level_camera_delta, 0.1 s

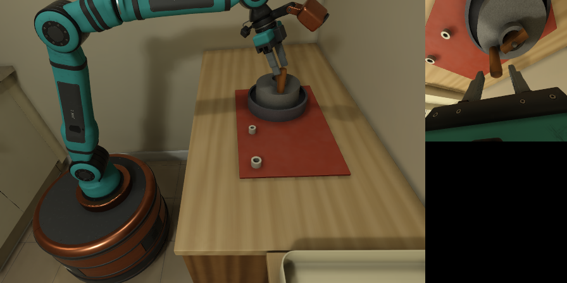R 175 382 733, 36 91 -22, 53 0 85, 49. Camera 567, -6 68 73, 100 9 0

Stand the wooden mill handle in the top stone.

R481451512500500500500
